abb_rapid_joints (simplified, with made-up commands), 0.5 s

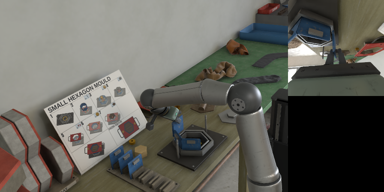R joints 108 10 24 100 -45 80 107, -83 -448 909, -64 0 -76, 0 -100 -1, 14. Torso joints 239. Base. Camera 844 287 1660, -63 -62 -46, -65 75 -11
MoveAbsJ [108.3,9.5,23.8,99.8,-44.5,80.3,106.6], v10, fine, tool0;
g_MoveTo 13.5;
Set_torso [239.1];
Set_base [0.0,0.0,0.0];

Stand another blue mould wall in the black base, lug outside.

MoveAbsJ [108.0,8.0,23.5,103.1,-44.7,78.6,108.4], v30, fine, tool0;
g_MoveTo 0.5;
Set_base [-0.1,0.0,0.0];
